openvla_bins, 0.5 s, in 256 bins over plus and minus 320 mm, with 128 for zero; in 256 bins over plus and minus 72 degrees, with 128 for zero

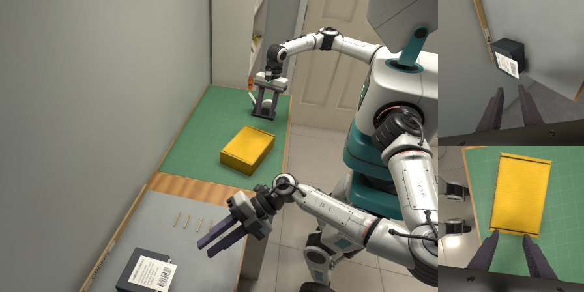R 204 -149 1193, -8 82 56, -84 -36 40, 50. L -31 264 699, -78 62 12, 61 69 38, 30. Base. Camera 851, 1 -75 -66

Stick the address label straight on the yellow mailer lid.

128 128 128 128 128 128 99 121 136 133 130 122 135 59 128 128 128
